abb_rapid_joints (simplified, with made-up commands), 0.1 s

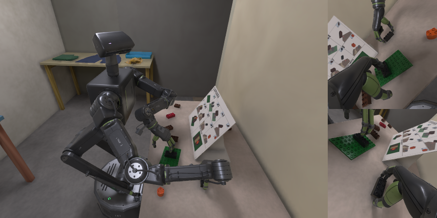R joints 53 44 -33 63 90 -97 -81, 515 -337 22, -1 -1 -100, 2 100 -1, 71, tips 15 4 125, 24 91 126, 6 89 125, -10 40 66, -21 39 60. L joints 71 -17 -90 101 36 -109 95, 310 -190 54, 2 5 -100, -98 20 -1, 74, tips 15 -2 124, 24 -91 126, 7 -91 126, -10 -40 66, -21 -39 59. Torso joints 308. Base. Camera 346 -809 680, -5 85 -52, 100 7 2
T_ROB_R: MoveAbsJ [52.6,44.1,-33.2,63.0,90.2,-97.0,-80.6], v10, fine, tool0;
T_ROB_R: g_MoveTo 70.9;
T_ROB_R: Set_thumb [15.1,3.9,124.7];
T_ROB_R: Set_index [23.7,91.2,125.8];
T_ROB_R: Set_middle [5.8,88.5,125.5];
T_ROB_R: Set_ring [-10.2,40.4,66.1];
T_ROB_R: Set_little [-21.4,39.3,59.7];
T_ROB_L: MoveAbsJ [71.3,-17.4,-89.9,101.0,36.0,-108.8,95.1], v10, fine, tool0;
T_ROB_L: g_MoveTo 73.9;
T_ROB_L: Set_thumb [15.0,-2.1,124.1];
T_ROB_L: Set_index [24.0,-91.1,125.8];
T_ROB_L: Set_middle [6.7,-90.8,125.7];
T_ROB_L: Set_ring [-9.9,-40.2,65.9];
T_ROB_L: Set_little [-21.4,-38.6,59.5];
Set_torso [307.5];
Set_base [0.0,0.0,0.0];

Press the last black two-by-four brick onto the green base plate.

T_ROB_R: MoveAbsJ [52.6,44.2,-33.2,63.0,90.2,-97.0,-80.7], v10, fine, tool0;
T_ROB_R: g_MoveTo 64.1;
T_ROB_R: Set_thumb [15.1,7.3,124.6];
T_ROB_R: Set_index [23.7,88.2,125.8];
T_ROB_R: Set_middle [5.8,83.5,125.5];
T_ROB_R: Set_ring [-10.4,40.6,65.7];
T_ROB_R: Set_little [-21.2,39.3,59.7];
T_ROB_L: g_MoveTo 73.6;
T_ROB_L: Set_thumb [14.9,-2.2,124.1];
T_ROB_L: Set_index [23.9,-91.3,125.8];
T_ROB_L: Set_middle [6.8,-91.0,126.5];
T_ROB_L: Set_ring [-10.2,-40.4,65.7];
T_ROB_L: Set_little [-21.1,-38.6,59.5];
Set_base [0.0,0.1,0.0];
